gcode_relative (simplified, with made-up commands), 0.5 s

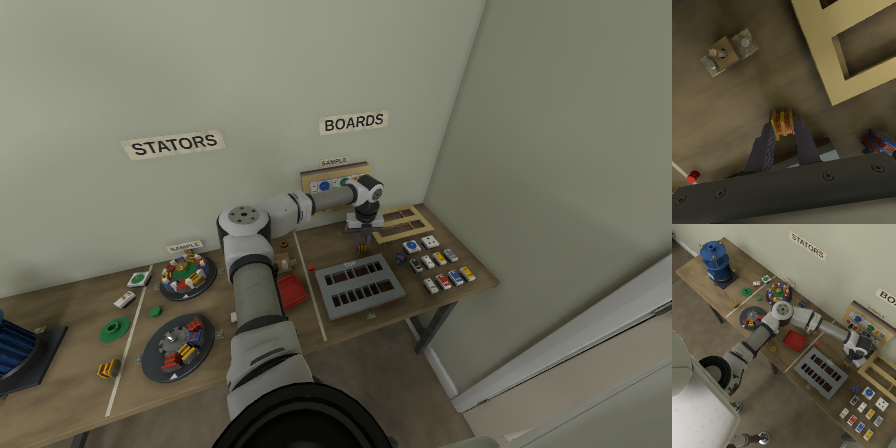R 744 -286 38, 0 1 -100, -24 -97 -1, 24. Base. Camera 249 -26 641, 69 -23 -68, -32 -95 0

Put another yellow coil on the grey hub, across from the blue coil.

G91 G1 X-1.6 Y7.1 Z48.4 A0.0 B0.0 C0.3 S0.2
